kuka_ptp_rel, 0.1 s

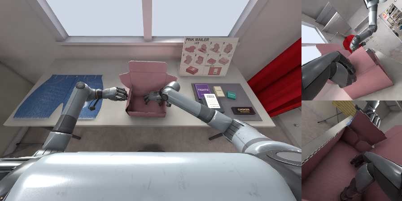R joints 26 34 -51 100 57 -53 -29, 494 -18 17, 5 1 -100, 21 98 2, 88, tips 17 -6 124, 28 98 125, 6 99 124, -17 99 121. L joints 3 34 -2 94 110 -76 -81, 481 178 101, 11 -65 -75, -14 74 -66, 6, tips 17 -37 123, 24 -58 124, 6 -60 124, -14 -60 121. Torso joints 668. Base. Camera 115 0 668, 53 0 -85, 0 -100 0

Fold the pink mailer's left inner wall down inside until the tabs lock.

R: PTP_REL {A1 0.03, A2 -0.04, A3 -0.01, A4 -0.06, A5 0.01, A6 -0.01, A7 -0.01}
R: GRIP(73.1)
L: PTP_REL {A1 0.64, A2 0.05, A3 -0.16, A4 -0.23, A5 0.33, A6 -0.63, A7 0.55}
L: GRIP(17.4)
L: SET_index({index_x 0.2, index_y -1.9, index_z 0.2})
